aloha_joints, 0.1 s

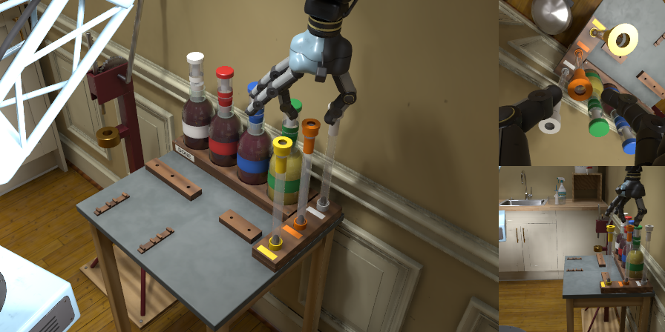R joints 44 36 34 92 -20 59 -115, 721 -240 360, 0 3 -100, -35 94 3, 52, tips 0 -38 176, 30 119 162, 0 36 178, -30 119 161. Torso joints 556. Camera -108 -548 935, 68 37 -63, 49 -87 1
[0.774, 0.627, 0.597, 1.607, -0.355, 1.035, -2.003, 0.34, 0.000, -0.038, 0.176, 0.030, 0.119, 0.162, 0.000, 0.036, 0.178, -0.030, 0.119, 0.161, 0.556]

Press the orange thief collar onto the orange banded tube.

[0.813, 0.538, 0.618, 1.681, -0.325, 1.038, -2.017, 0.33, 0.000, -0.038, 0.176, 0.030, 0.124, 0.158, 0.000, 0.037, 0.178, -0.030, 0.124, 0.157, 0.556]
